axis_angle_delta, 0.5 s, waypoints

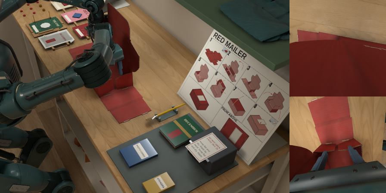R 473 -117 94, 10 0 -99, -99 4 -10, 65. L 524 92 84, 0 -1 -100, -9 -100 1, 0. Base. Camera 16 -1075 965, 39 61 -68, 84 -54 0

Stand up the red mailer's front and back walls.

right position: 1.1 -0.1 -1.9; rotation: 0.00 1.00 0.06 5.5; gripper: 6.6
left position: 0.2 0.2 -1.0; rotation: 0.93 -0.01 0.36 0.5; gripper: 0.0
base: 0.0 0.0 0.0
